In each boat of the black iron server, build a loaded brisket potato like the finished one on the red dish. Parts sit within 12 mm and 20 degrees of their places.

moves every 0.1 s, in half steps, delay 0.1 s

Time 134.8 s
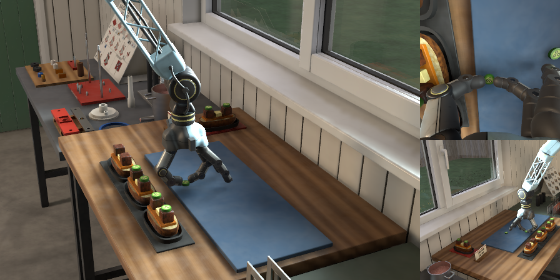C525 R483686600503600501592497539014t500479658i530610668m500517660r470608669e415524580

R426450535i500496502r500494504e436448523
R419456539i500500499
R417462542i500501499
R415470540i500497501
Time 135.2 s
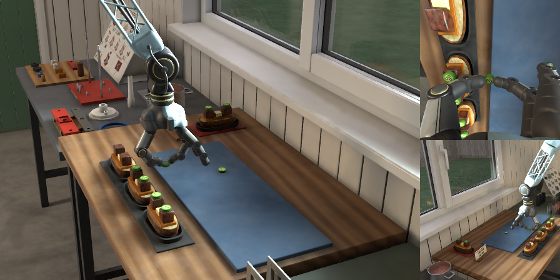C525 R466675608503600501592497539014t500479658i530605672m500517660r470601673e398510584

R413474542
R417482542
R428492535i500497501r500499500
R448506524
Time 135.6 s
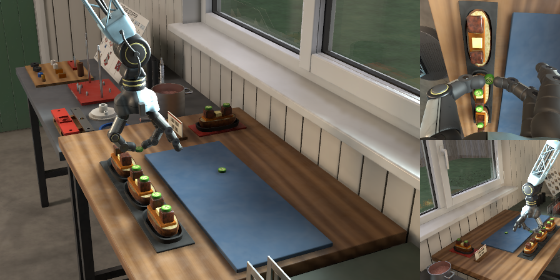C525 R448670617503600501592497539014t500479658i530601673m500517660r470601674e386504588

R467516516
R485514507
R495506503
hold
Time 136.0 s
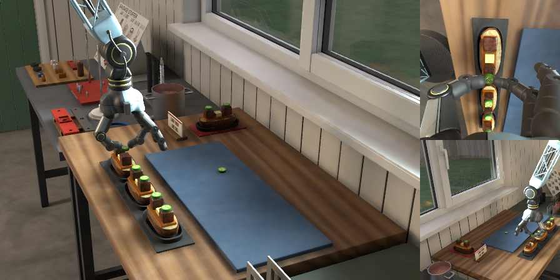C525 R441672620503600501592497539014t500479658i530599673m500517660r470599674e385505590

hold
R502512500
R502522500t500502499m500496498
R502520500t500501500m500499500
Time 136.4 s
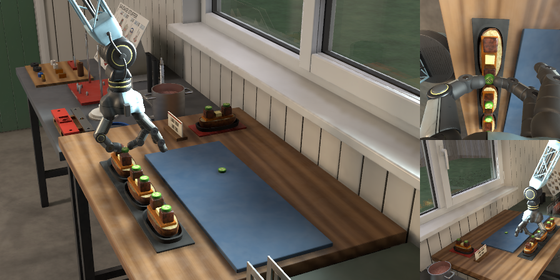C525 R441675620503600501592497539014t500479658i530599673m500517660r470600674e386506591

R500512500t500499500m500501500
hold
Rt500498500m500502500
Rt500498500
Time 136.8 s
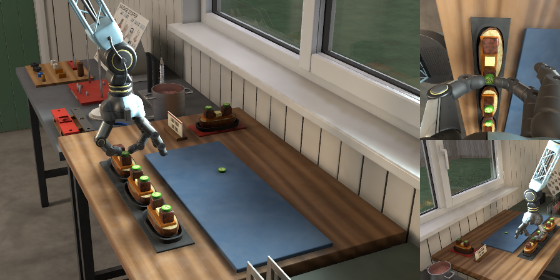C525 R441676620503600501592497539017t500477658i530599673m500518660r470600674e387507592

Rt500496500m500504500
Ri500510494m500505500r500510494
Rt500501500i500514492m500501500r500517489
R508490500t500499500i500515491m500503500r500519488
R516478500t500498500i500515490m500503500r500515489
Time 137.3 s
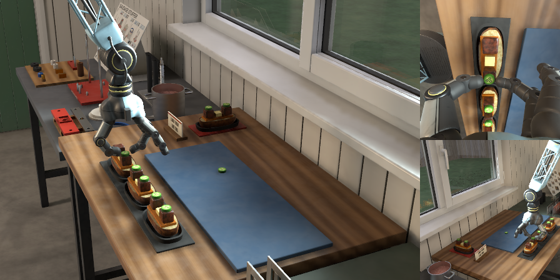C525 R441676620503600501592497539023t500475658i530607669m500522660r470607669e387507592

R544478502i500512491m500504500r500509493
R577492507r500505495
R605506509i500504496r500503497
R617512510i500502498r500502498
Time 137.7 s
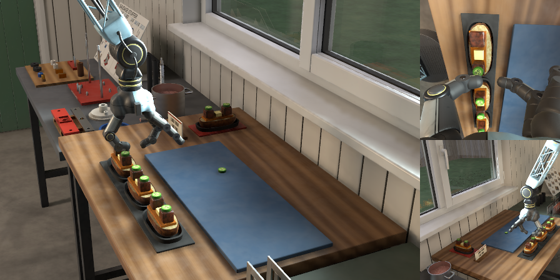C525 R454673621502600501592497539028t500473658i530623658m500525660r470623658e393511591

R623516509e561562507
R625520510r500501500
R624522513r500501500
R624522511
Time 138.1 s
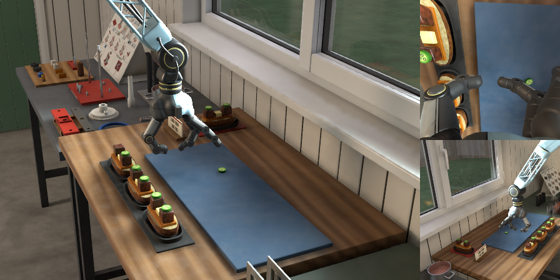C525 R481677624502600501592498540029t500473658i530624657m500525660r470625656e407526592

R612524507
R596524507
R573522506
R550520505
